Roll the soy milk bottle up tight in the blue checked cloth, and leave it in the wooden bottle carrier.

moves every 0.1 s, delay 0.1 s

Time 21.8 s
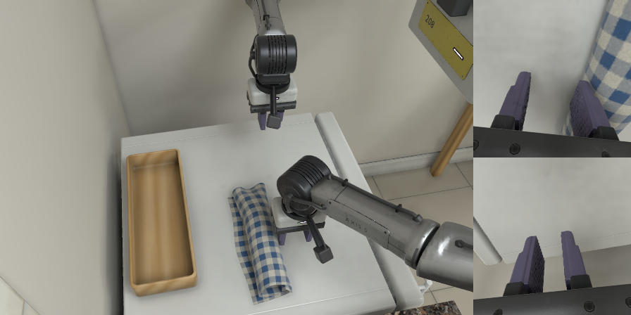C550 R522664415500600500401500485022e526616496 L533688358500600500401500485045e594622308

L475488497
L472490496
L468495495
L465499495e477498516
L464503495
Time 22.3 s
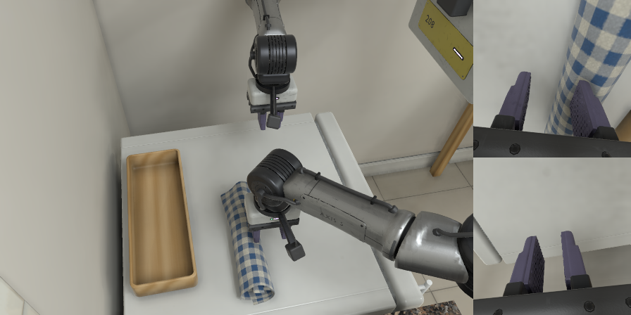C550 R522664415500600500401500485022e526616496 L518682356500600500401500485045e586621313

L464506494
L468508495
L473510497
L480509497
L487506498500500500525
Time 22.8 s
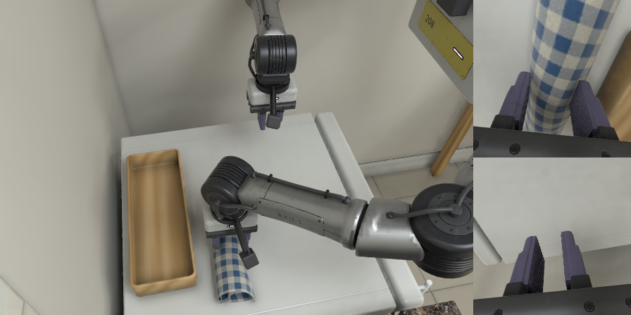C550 R522664415500600500401500485022e526616496 L500685353500600500401500485045e574622323

L493504499
hold
L501503500499500501500
hold
hold
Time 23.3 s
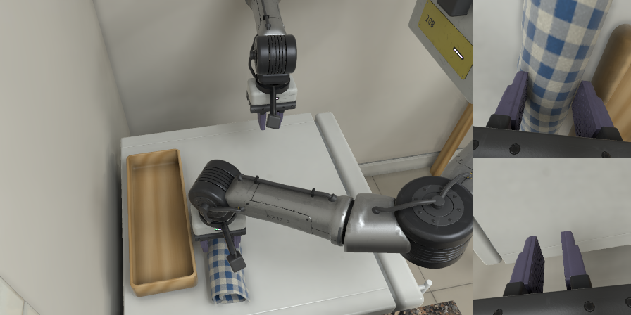C550 R522664415500600500401500485022e526616496 L496686353500600500401500485054e571623326

hold
hold
L500502500500500501500
L500507500499500506500
L499513499498500513492
